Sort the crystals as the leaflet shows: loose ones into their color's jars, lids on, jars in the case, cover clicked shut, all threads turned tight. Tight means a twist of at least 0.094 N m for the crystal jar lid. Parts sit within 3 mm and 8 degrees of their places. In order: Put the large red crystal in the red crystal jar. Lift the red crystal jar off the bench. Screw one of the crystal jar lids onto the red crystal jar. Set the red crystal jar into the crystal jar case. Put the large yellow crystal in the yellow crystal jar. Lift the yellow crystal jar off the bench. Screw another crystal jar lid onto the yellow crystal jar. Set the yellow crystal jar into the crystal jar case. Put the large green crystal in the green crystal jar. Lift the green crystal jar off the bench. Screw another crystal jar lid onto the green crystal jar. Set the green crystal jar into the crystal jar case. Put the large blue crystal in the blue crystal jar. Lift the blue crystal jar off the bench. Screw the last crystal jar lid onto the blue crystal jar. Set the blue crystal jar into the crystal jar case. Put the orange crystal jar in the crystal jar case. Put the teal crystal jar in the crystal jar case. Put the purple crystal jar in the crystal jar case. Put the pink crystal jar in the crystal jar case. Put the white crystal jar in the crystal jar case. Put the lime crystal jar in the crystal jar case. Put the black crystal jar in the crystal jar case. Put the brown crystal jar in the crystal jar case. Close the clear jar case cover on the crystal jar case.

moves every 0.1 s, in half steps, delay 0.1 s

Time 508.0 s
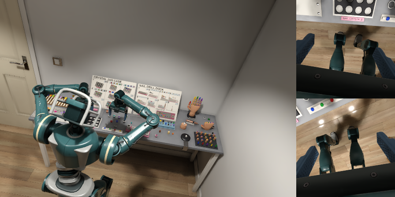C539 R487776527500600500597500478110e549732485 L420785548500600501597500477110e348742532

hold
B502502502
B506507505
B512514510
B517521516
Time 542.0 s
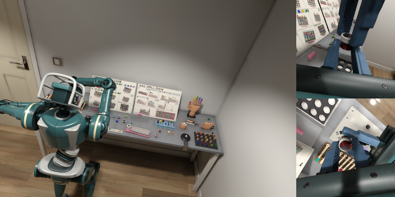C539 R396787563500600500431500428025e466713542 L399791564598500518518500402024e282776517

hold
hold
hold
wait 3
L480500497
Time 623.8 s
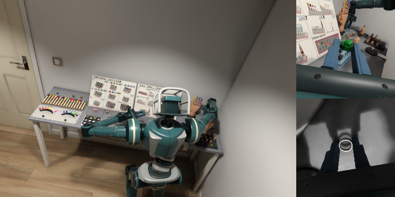C539 R701836625500600500580500440025e678761557 L541791566590500544544500410022e441778488

R483450466499476502500
R471456444501472503500
R461468426500474504500
R453474417498472503500
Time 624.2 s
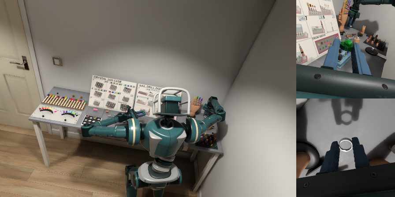C539 R697825616499600500589501455025e688753546 L541791566590500543543500410022e441778488

R445474414498470503500
R431472425498470503500
R417472437498470503500
R403474455498470503500
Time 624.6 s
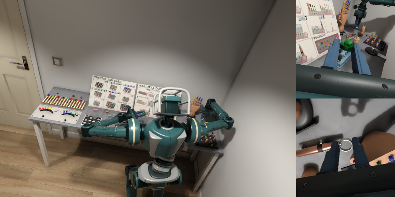C539 R683819599497600499597503475025e699754527 L541791565590500543543500410022e441778488

R397478469500470504500
R396478478501470503500e492488516
R393478479501470503500e486478527
R392478481500470504500e485480535
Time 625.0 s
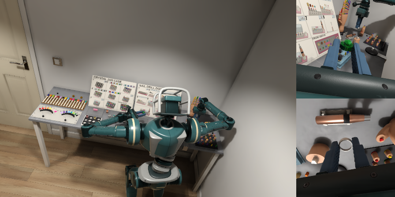C539 R661814592496600499600504498025e700753526 L541791566590500544544500410022e441778488

R392478481500470504500e479480541
R393478479501470503500
R395476480501472503500
R395478480501472503500
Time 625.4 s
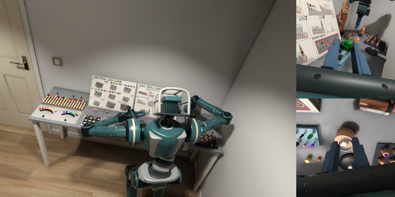C539 R638809587494600499598506520025e695748534 L541791566590500544544500410022e441778488

R393478479501470503500
R395476480502470504500e455468554
R395476480502470504500e447466556
R397478481502470504500e439470557
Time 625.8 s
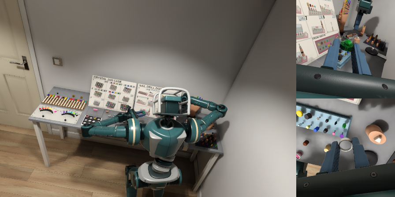C539 R615804583493600499591507542025e686742547 L541791566590500544544500410022e441778488

R395478480501470503500e429472557
R395478480501472503500e425472553
R395478480502472504500e421474548
R395476480502470504500e417478543
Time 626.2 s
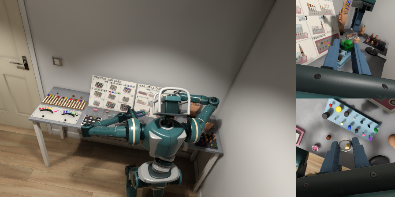C539 R592799578492600498579508561025e671735559 L541791566590500544544500410022e441778488

R393476479502470504500e413480538
R397478481502470504500e412484533
R397478481502470504500e409486526
R401468477504472505500e412482516
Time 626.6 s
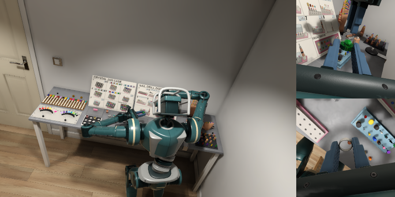C539 R569794573490599497563508578025e651731568 L541791566590500544544500410022e441778488

R407454471504472505500e418478508
R411450469502470504500e419478502
R411458469502470504500
R425478473503474502500
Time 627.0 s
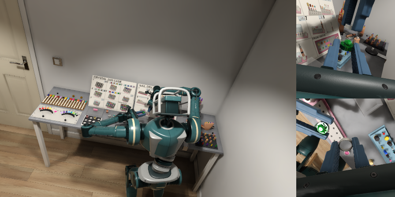C539 R548785567488599497543508590025e632726570 L541791565590500544544500410022e441778488

R447496479503480502500
R471504489501488503500
R489504498
R497502501
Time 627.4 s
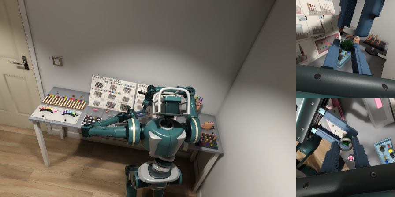C539 R538784563487599497531507595025e620726570 L541791565590500544544500410022e441778488

R500500500502500501500
hold
hold
R502506501
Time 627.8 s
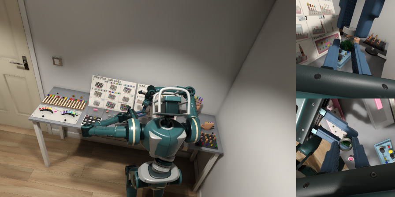C539 R538784563487599497531507595025e620726570 L541791565590500544544500410022e441778488

R506514501
R503516499499500497500
R494510499500500496500
R492504498501500491500
